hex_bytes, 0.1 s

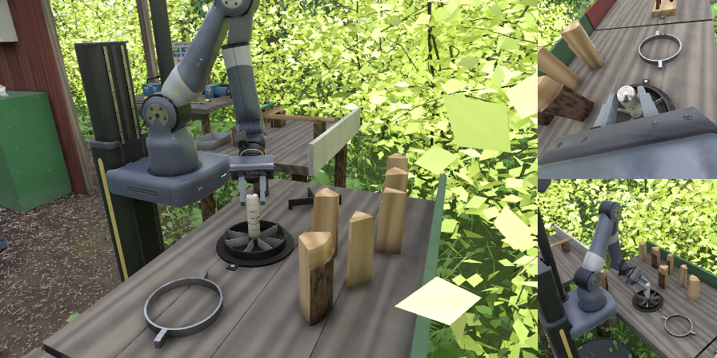R -55 372 806, 1 57 -82, -100 0 -2, 38. Base. Camera 497, -2 37 93, 100 4 0

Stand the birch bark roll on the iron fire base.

80080080080080080099C800800800
